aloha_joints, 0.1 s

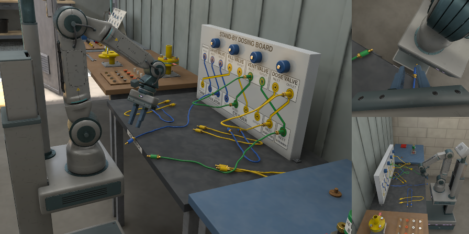R joints 7 -9 7 136 -8 79 148, 245 -32 84, -42 -14 -90, -53 84 12, 25. Torso joints 330. Base. Camera -189 -1175 604, 44 82 -37, 89 -46 4
[0.127, -0.163, 0.114, 2.370, -0.133, 1.373, 2.586, 0.23, 0.330, 0.000, 0.000, 0.000]

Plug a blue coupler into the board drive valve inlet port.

[0.152, -0.148, 0.104, 2.438, -0.064, 1.306, 2.700, 0.23, 0.330, 0.000, 0.000, 0.000]
